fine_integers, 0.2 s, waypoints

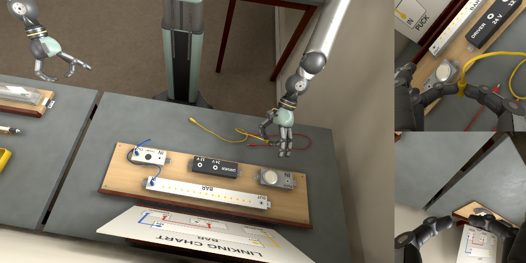R 477 -346 1064, 44 31 -84, -69 72 -10, 22, tips 0 -21 129, 23 103 129, 0 19 131, -23 103 129. L 554 457 985, 65 -17 -74, -66 -61 -44, 6, tips 0 14 129, 23 -78 145, 0 -9 131, -23 -77 145. Base. Camera 937 196 1722, -46 -2 -89, -16 99 6
47663,-34626,106377,-9990,23760,1650,2245,0,-2084,12906,2303,10254,12913,0,1931,13084,-2303,10254,12900,55370,45691,98498,-24675,12896,-10519,569,0,1408,12870,2303,-7754,14508,0,-930,13117,-2303,-7736,14494,0,0,0

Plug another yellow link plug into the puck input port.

47675,-34617,106376,-9987,23759,1662,2253,0,-2126,12897,2303,10301,12946,0,1942,13077,-2303,10241,12916,52312,42436,97915,-23273,15706,-7263,0,0,-680,11267,2303,-7764,14500,0,2270,10117,-2303,-7770,14479,-7,-10,0
